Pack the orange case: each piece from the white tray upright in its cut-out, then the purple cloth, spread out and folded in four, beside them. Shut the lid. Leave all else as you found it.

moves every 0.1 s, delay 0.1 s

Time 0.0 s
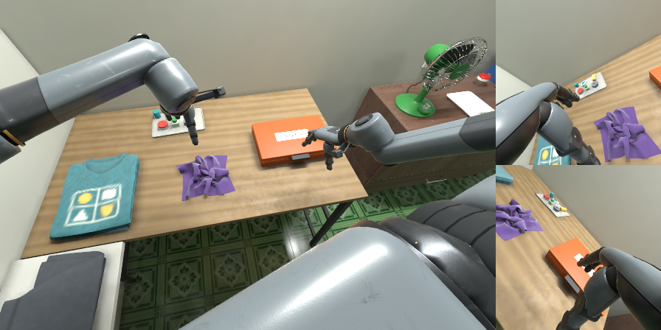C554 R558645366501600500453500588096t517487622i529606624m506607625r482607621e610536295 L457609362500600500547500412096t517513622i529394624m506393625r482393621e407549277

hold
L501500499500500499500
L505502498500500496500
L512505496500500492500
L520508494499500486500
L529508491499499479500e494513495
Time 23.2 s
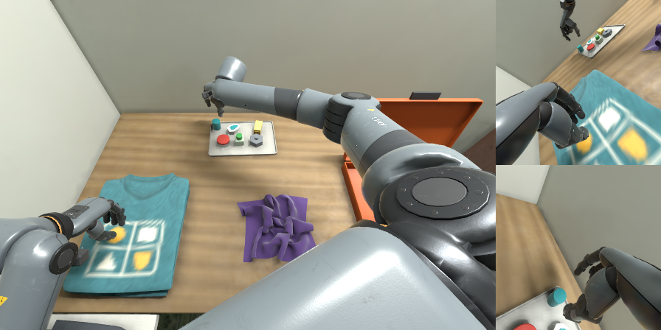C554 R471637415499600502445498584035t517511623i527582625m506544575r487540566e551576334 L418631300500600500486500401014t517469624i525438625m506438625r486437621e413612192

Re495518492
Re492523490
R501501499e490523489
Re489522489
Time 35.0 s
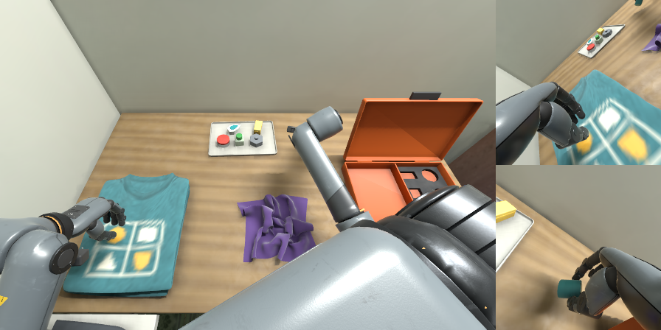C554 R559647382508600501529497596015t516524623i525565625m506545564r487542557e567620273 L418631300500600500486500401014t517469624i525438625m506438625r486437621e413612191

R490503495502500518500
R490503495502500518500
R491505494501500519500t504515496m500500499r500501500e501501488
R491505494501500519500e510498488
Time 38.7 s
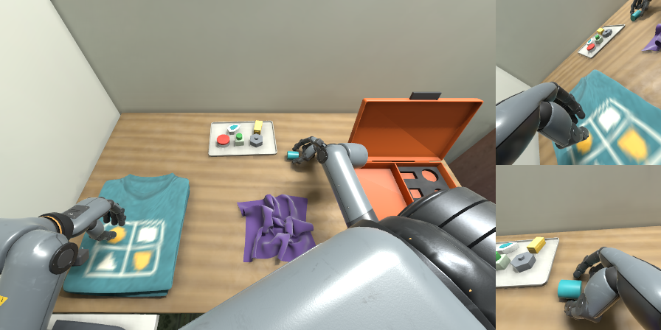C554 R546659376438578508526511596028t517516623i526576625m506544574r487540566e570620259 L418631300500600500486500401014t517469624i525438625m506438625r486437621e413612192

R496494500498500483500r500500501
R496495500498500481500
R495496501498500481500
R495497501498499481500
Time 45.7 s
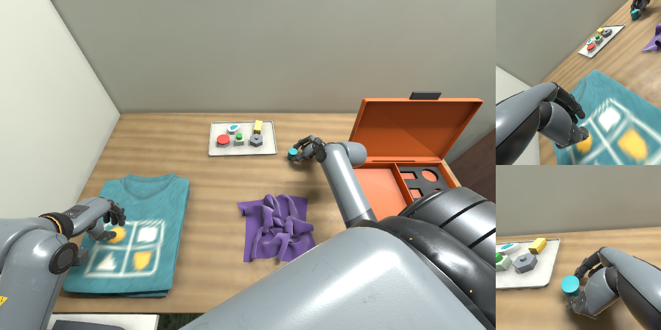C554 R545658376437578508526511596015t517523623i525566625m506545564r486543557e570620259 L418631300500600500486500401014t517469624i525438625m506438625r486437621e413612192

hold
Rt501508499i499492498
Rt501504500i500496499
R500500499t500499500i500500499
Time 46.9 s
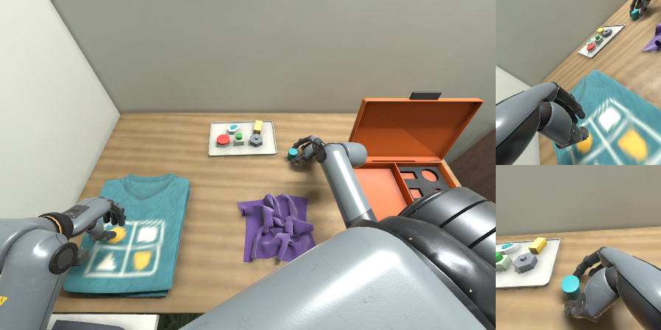C554 R545658376437578508526511596028t517515624i526577625m506544568r487542560e570620259 L418631300500600500486500401014t517469624i525438625m506438625r486437621e413612192

Rr500499505
hold
R499498500499500495500m500500501
R498494500499499487500
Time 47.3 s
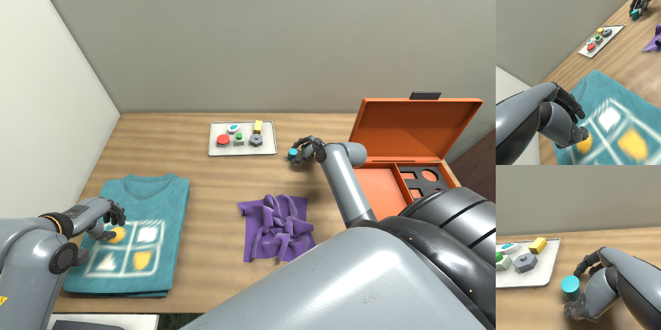C554 R545658376437578508526511596030t517514624i526578625m506543574r487541566e570620259 L418631300500600500486500401014t517469624i525438625m506438625r486437621e413612192

R497492501499499483500
R497492501498499482500
R496492500498499482500
R496493500499498481500
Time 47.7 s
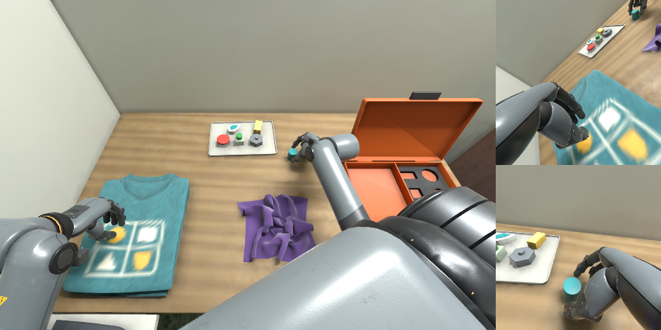C554 R544656376453588506527507596030t517514624i526578625m506543574r487541566e569621261 L418631300500600500486500401014t517469624i525438625m506438625r486437621e413612192

R497493501499498482500
R497493501498499482500
R496493500498499482500
R496494500499499482500
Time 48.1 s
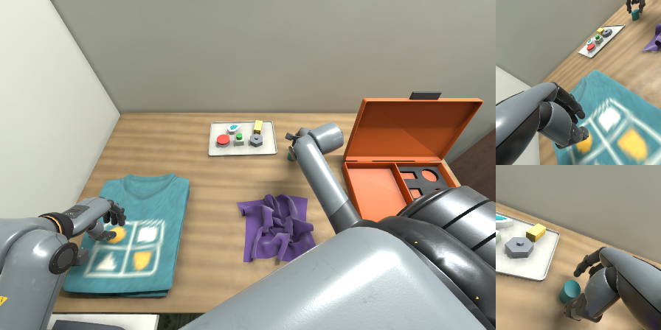C554 R544653376482598503526502596030t517514624i526578625m506543574r487541566e568621265 L418631300500600500486500401014t517469624i525438625m506438625r486437621e413612192

R498495501499499487500
R499498500
hold
hold
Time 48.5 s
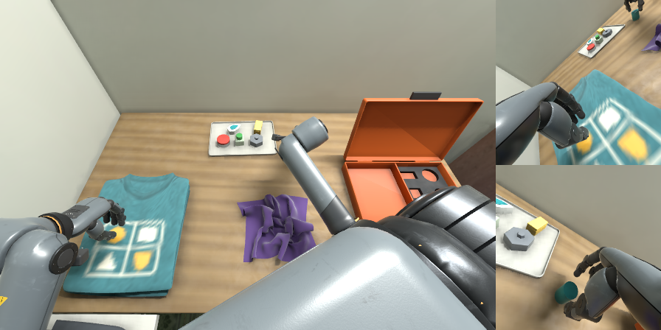C554 R544651376501600501525498597030t517514624i526578625m506543574r487541566e567621269 L418631300500600500486500401014t517469624i525438625m506438625r486437621e414612192

R500503500t500501500i500499500
R500505500t500505500i500495500
R500506500
R500506500t500505500i500495500
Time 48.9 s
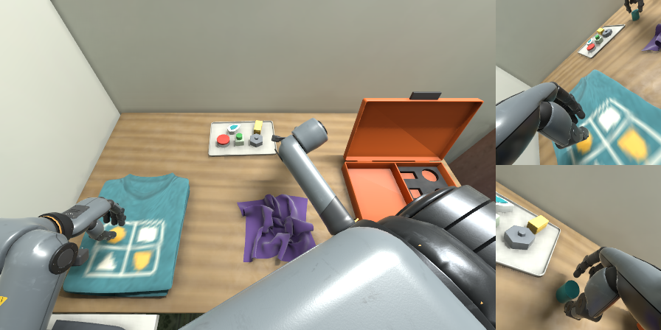C554 R544652376500600501525499597026t517517624i526575625m506543574r487541566e567621269 L418631300500600500486500401014t517469624i525438625m506438625r486437621e413612192

R499504500t500504500i500495500
R499502500t500504500i500495500
R500501500t500504500i500495500
Rt500504500i500495500
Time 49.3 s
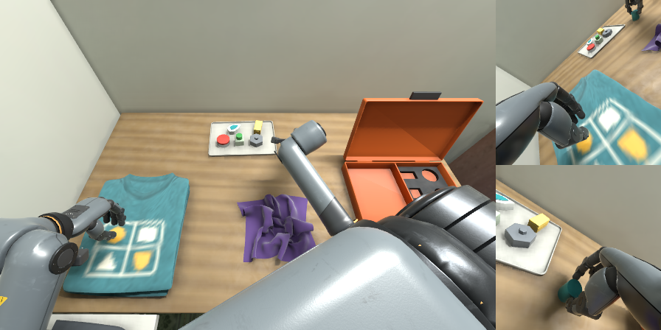C554 R544654376500600501525499597018t517521624i526569625m506543574r487541566e567621268 L418631300500600500486500401014t517469624i525438625m506438625r486437621e413612192

Rt500504500i500495500
Rt500502499i500497499
Rt500507499i499493498m500500498r500500499
R500498500t501512497i499489496m500500497r500500497
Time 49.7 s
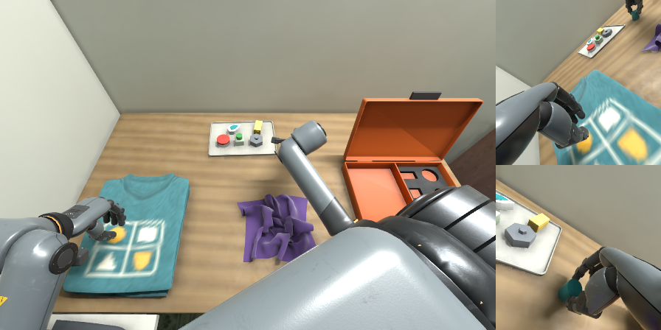C554 R544654376500600501525499597016t517523624i525567625m506543574r487541566e567621268 L418631300500600500486500401014t517469624i525438625m506438625r486437621e413612192

R500487500t501513497i499488496m500500497
R501473499t502514497i499487496m500500497r500500497e505498505
R508465493500501500500i499488497m500500497r500500497
R518464485500502500500m500500497
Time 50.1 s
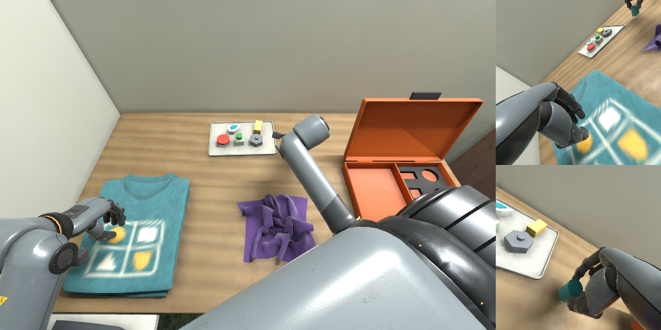C554 R544646375500600502525498597014t515524623i525566624m506543570r487541563e568621269 L418631300500600500486500401014t517469624i525438625m506438625r486437621e413612191

R529478476500503500500t503513497m500500497r500500497
R537492469500504500500
R542499466500505500500i499487496m500500497r500501497
R544501467500504500500
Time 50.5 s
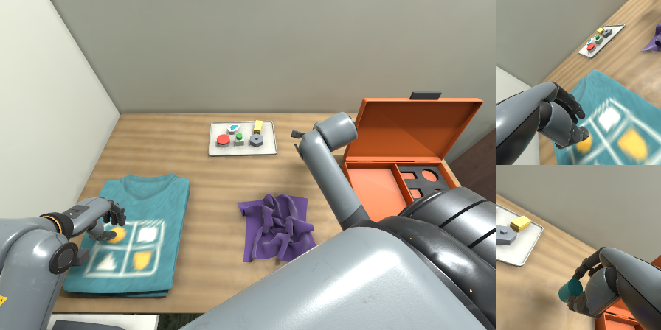C554 R557638364500600502530498595013t516525623i525566625m506544567r487541559e573619260 L418631300500600500486500401014t517469624i525438625m506438625r486437621e413612191

R545501470500504500500
R547501474499505500500t504512497m500501498r500501498
R549500478499505500500
R550500481500504500500e512486476
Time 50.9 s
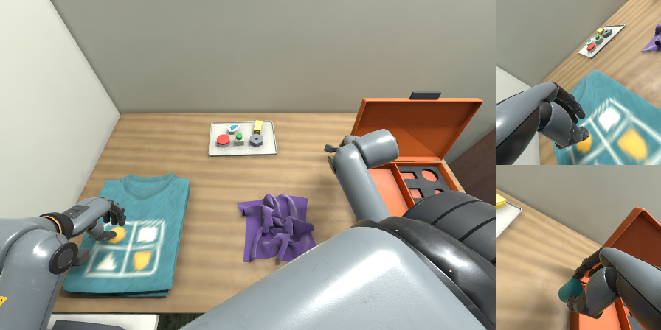C554 R577638352500600502536498593014t516525623i525566625m506544564r486542557e577615244 L418631300500600500486500401014t517469624i525438625m506438625r486437621e413612192

R551500483500505499500e512486480
R553501484500505499500
R553501486500505500500
R552500487500504500500
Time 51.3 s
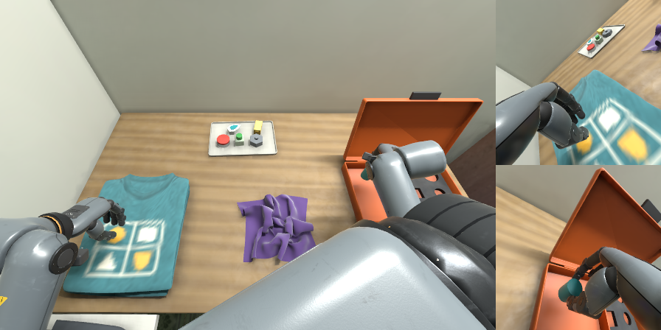C554 R599639345500600502542498591014t517524623i525566625m506545563r486543556e582609235 L418631300500600500486500401014t517469624i525438625m506438625r486437621e413612192

R553500488500504499500
R553500489500505499500
R552500490500505500500
R553500490500505500500
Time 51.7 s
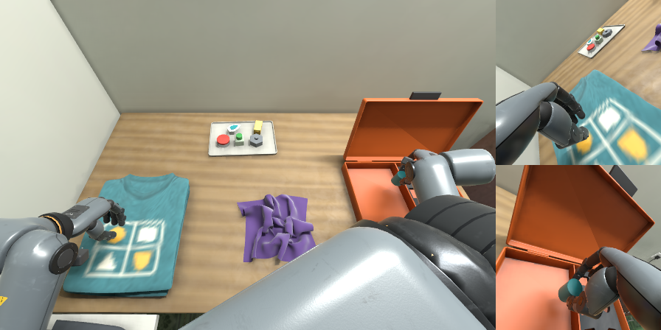C554 R622639340501600501548498588014t517524623i525566625m506545563r486543556e587604232 L418631300500600500486500401014t517469624i525438625m506438625r486437621e413612192

R552500492500504499500
R553500492500504499500
R553500492500505499500
R550501493500505499500
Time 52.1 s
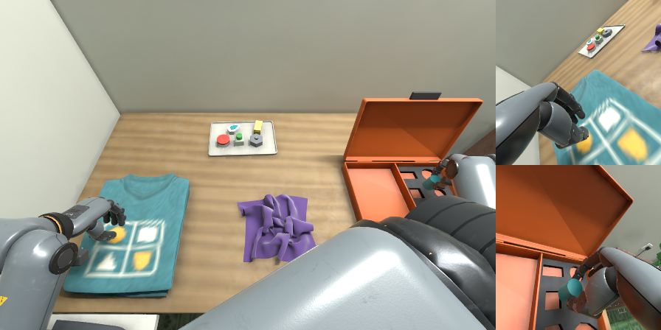C554 R644639337501600501553499585014t517524623i525566625m506545563r486543556e593600234 L418631300500600500486500401014t517469624i525438625m506438625r486437621e413612191

R540505495
R528511496500502500500
R514518498
R504521499
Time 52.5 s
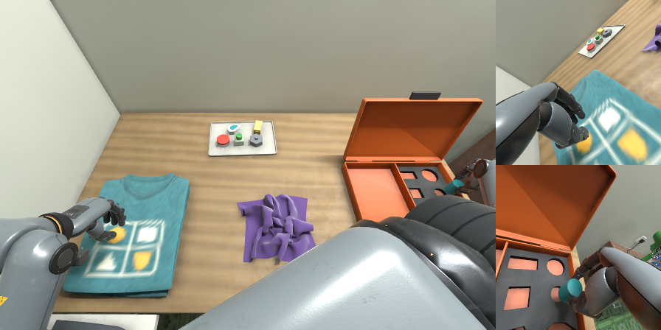C554 R659641335500600501556499583014t517524623i525566625m506545563r486543556e598597238 L418631300500600500486500401014t517469624i525438625m506438625r486437621e413612191

R499514500
hold
hold
hold
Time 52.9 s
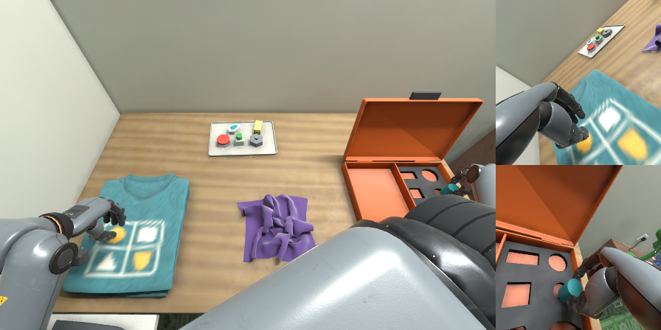C554 R660647335501600501557499582014t517524623i525566625m506545563r486543556e597599239 L418631300500600500486500401014t517469624i525438625m506438625r486437621e413612191

R500500501
R499501503501500500500
R498502505
R498502505501500501500
R499502504
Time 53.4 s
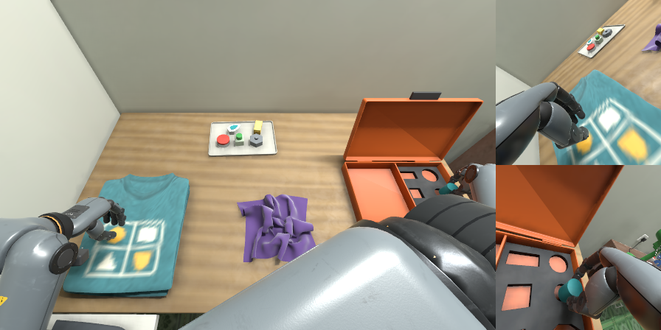C554 R660647336501600502557498582014t517524623i525566625m506545563r486543556e597600240 L418631300500600500486500401014t517469624i525438625m506438625r486437621e413612192

R499504501
R499505500
R500505500
R500504500
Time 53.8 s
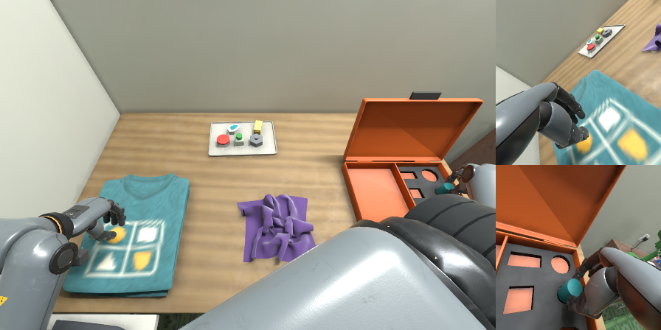C554 R659649337500600503557498582014t517524623i525566625m506545563r486543556e597600241 L418631300500600500486500401014t517469624i525438625m506438625r486437621e413612191

R500504500
R499505500
R499505500
R500504500
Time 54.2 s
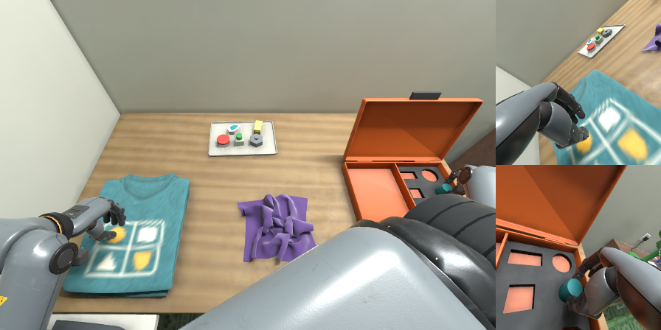C554 R659651337500600503557498582014t517524623i525566625m506545563r486543556e596601241 L418631300500600500486500401014t517469624i525438625m506438625r486437621e413612191

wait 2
Rt502510498i499490497
R500501500t501504499i500496499
Rt500499500i500501500
Rt500499500i500501500
R500500500t500498500i500502500
R500498500t500498500i500502500
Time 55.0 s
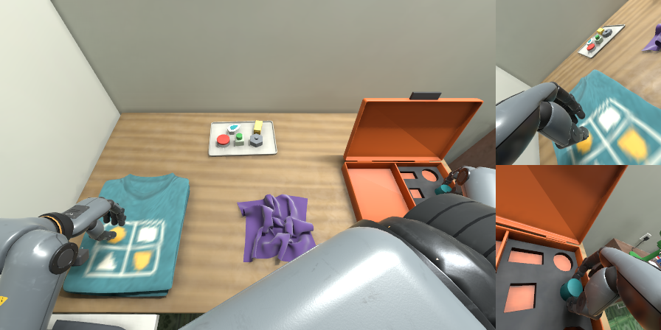C554 R660652337500600503557498582017t517523623i525568625m506545563r486543556e596601241 L418631300500600500486500401014t517469624i525438625m506438625r486437621e414612192

R500490500t500495500i500506500m500500501r500500501
R499483500t500490500i501511500m500499505r500499505
R492481500t500486500i501515500m500498507r500499506
R482483501500498500500t500484500i501516500m500499507r500499505
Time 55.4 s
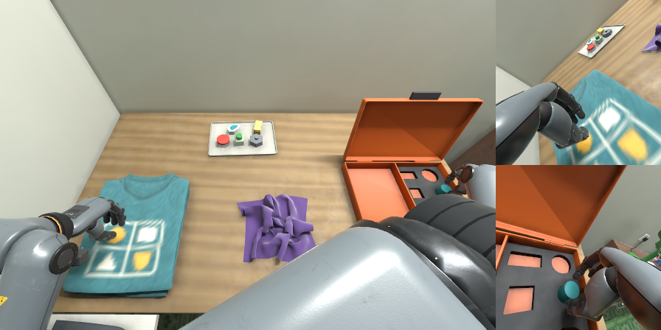C554 R659648337500600503557498582025t517517623i526574625m506544565r487542558e597600240 L418631300500600500486500401014t517469624i525438625m506438625r486437621e413612191

R466490502500496500500t500490500m500501506r500499505
R451496503500495501500m500501504r500499504
R445499503499495501500r500499503
R444499503499495500500m500500501
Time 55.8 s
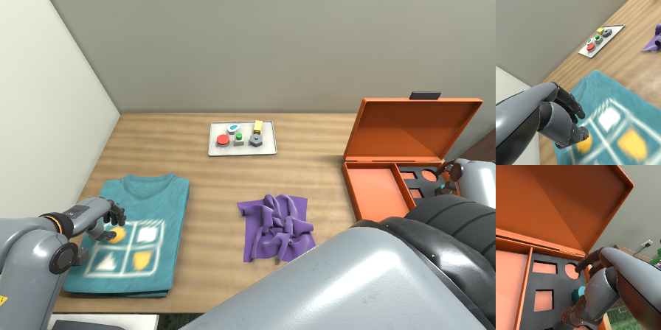C554 R648644338500600503554498584047t516503623i527589625m506544573r487541564e593601235 L418631300500600500486500401014t517469624i525438625m506438625r486437621e413612192

R444500503500494500500r500500501
R444500503500494500500
R443500504500494501500
R444499504500494501500e493500492
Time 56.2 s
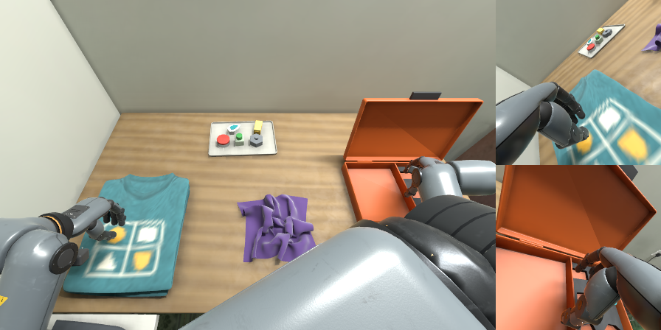C554 R621644339500600502546498589048t516502623i527590625m506544574r487540566e584605230 L418631300500600500486500401014t517469624i525438625m506438625r486437621e413612192

R444500504500494500500e501495492
R445500504499494500500e496501497
R444500506499494501500e496504502
R444500508500495501500e497506507
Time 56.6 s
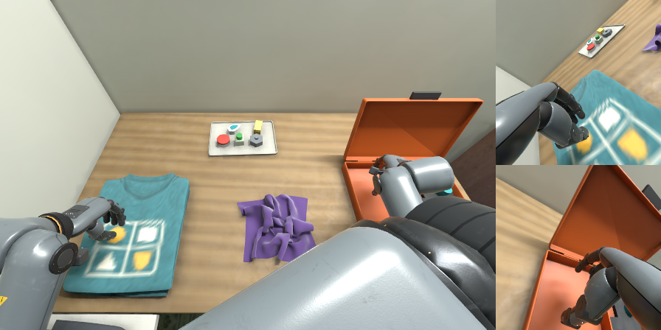C554 R597644340500600502538498592048t516502623i527590625m506544574r487540567e581606228 L418631300500600500486500401014t517469624i525438625m506438625r486437621e413612192

R445500511500495500500
R446499515500494500500
R447498518499494501500
R448498521499494501500
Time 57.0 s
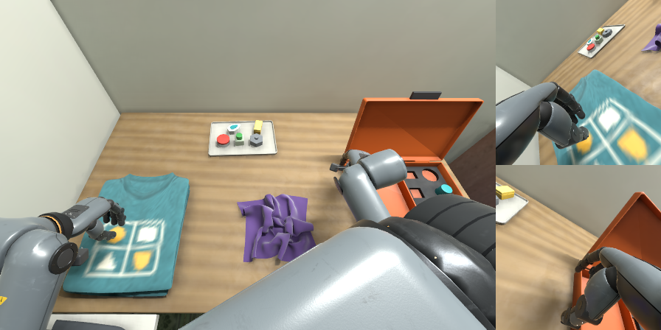C554 R573643345500600502531498595048t516502623i527590625m506544574r487540567e579610233 L418630300500600500486500401014t517469624i525438625m506438625r486437621e413612192

R449498524500494500500
R449498526500494500500
R450498526500494500500
R450498526500494500500e486510540
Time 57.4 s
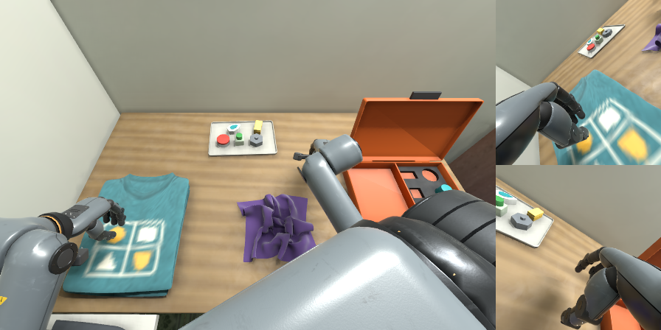C554 R554643353500600502524499597048t516502623i527590625m506544574r487540567e573617248 L418630300500600500486500401014t517469624i525438625m506438625r486437621e413612192

R450498526500494500500
R450497526500494500500
R450497526500494500500
R450498525500495500500
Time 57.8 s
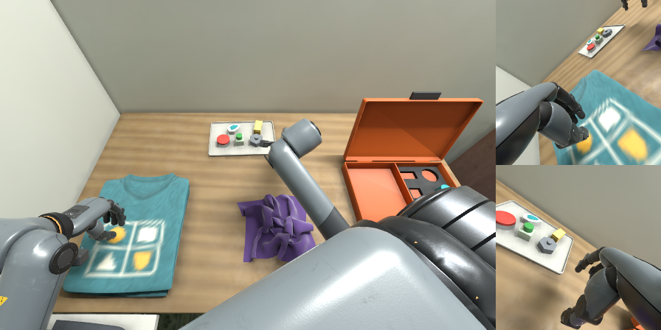C554 R530642366500600501514499599048t516502623i527590625m506544574r487540567e565621266 L418631300500600500486500401014t517469624i525438625m506438625r486437621e413612192

R450498526501495501500
R451498526501494501500
R450497526500494500500
R450497525500494500500e478489538
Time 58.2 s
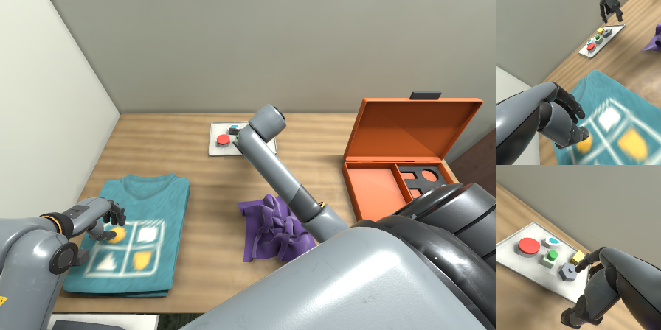C554 R508642378500600501507499600048t516502623i527590625m506544574r487540567e554621282 L418631300500600500486500401014t517469624i525438625m506438625r486437621e414612192

R450497525501494500500e480487537
R453498525501495500500
R460498521500496501500
R469498516500496501500
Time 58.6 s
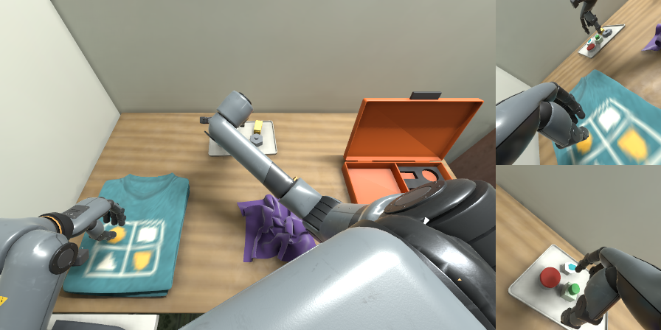C554 R487641389501600501499499600048t516503623i527590625m506544574r487540567e542616298 L418631300500600500486500401014t517469624i525438625m506438625r486437621e413612191

R483499508
R495500502
hold
hold
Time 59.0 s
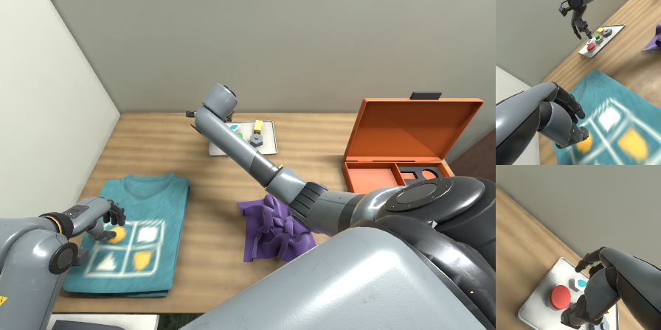C554 R478640394500600501495499600048t516503623i527590625m506544574r487540567e536613303 L418631300500600500486500401014t517469624i525438625m506438625r486437621e414612191

hold
hold
R501514502t500506500i499495500
R502528503
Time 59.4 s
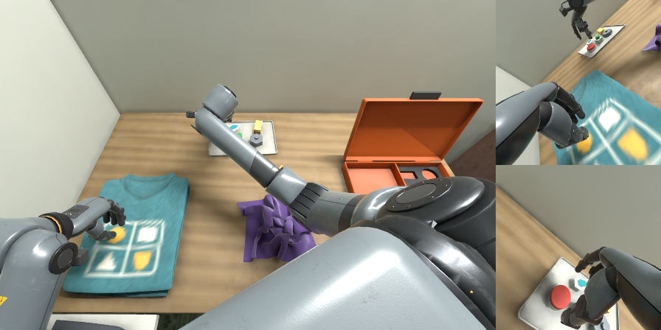C554 R478640394500600501495499600048t516503623i527590625m506544574r487540567e537613302 L418631300500600500486500401014t517469624i525438625m506438625r486437621e414612192

R502532502t500505500i499495500
R500528501t500505500i499495500
R500521500i499495500
R500513499t500504500i499495500
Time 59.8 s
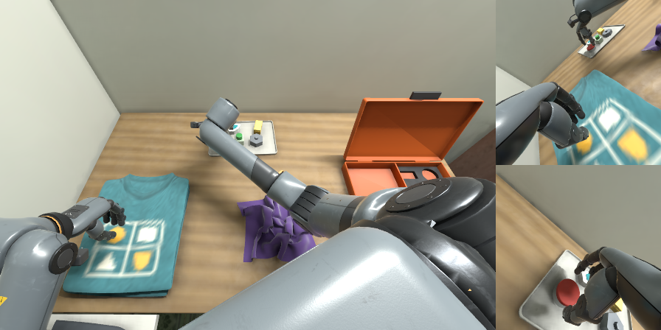C554 R479653395500600501495499600038t517509623i527584625m506544574r487540567e537614301 L418631300500600500486500401014t517469624i525438625m506438625r486437621e413612191

R500506500t500503500i499495500
R500502500i499495500
Rt500503500i499495500
Rt500504500i499495500
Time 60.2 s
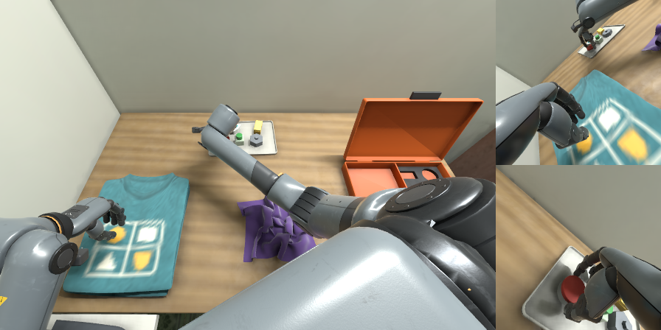C554 R479656395500600501495499600031t517513623i526577625m506544574r487540567e537614301 L418631300500600500486500401014t517469624i525438625m506438625r486437621e413612192

Rt500502500i500498499
Rt501507500i500493499m500500499r500500499
Rt501512499i499489498m500500497r500500497
R500498500t501513499i499487498
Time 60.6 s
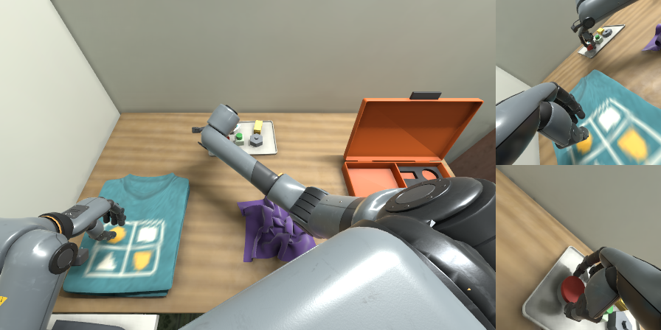C554 R479656395500600501495499600029t516514623i526575625m506544574r487540566e537614301 L418631300500600500486500401014t517469624i525438625m506438625r486437621e413612192

R500486500t501514498i499486497m500500497r500500497
R502473499t502514498m500500497r500500497
R512465495501502500500m500500497r500500497
R524466490501504500500m500500497r500500497
